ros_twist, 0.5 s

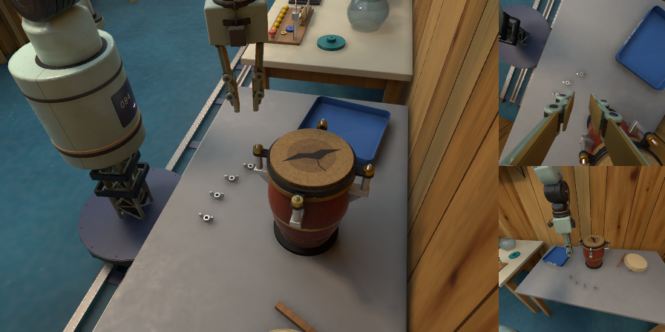R 545 -165 958, 1 0 -100, 99 13 1, 33. Base. Camera 678 -871 1470, -13 68 -72, 99 13 -7

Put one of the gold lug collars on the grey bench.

twist: {linear: {x: 0.037, y: -0.137, z: 0.074}, angular: {x: 0.00, y: 0.00, z: -1.52}}
gripper: {position: 0.033}
cmd_vel: {linear: {x: 0.000, y: 0.000}, angular: {z: 0.000}}
